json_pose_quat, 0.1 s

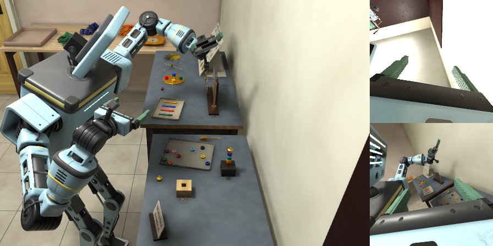R 411 -158 462, 5 100 -7, 99 -5 -14, 110. L 513 322 546, 38 -75 54, 73 60 31, 110. Base. Camera 900 -931 1014, -30 77 -56, 93 37 1
{"right": {"position": [0.411, -0.158, 0.462], "rotation": [0.504, -0.562, -0.468, -0.460], "gripper": 0.110}, "left": {"position": [0.513, 0.322, 0.546], "rotation": [0.823, 0.323, 0.353, -0.307], "gripper": 0.110}, "base": [0.000, 0.000, 0.000]}

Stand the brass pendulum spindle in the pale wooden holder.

{"left": {"position": [0.484, 0.341, 0.536], "rotation": [0.818, 0.361, 0.336, -0.295]}}
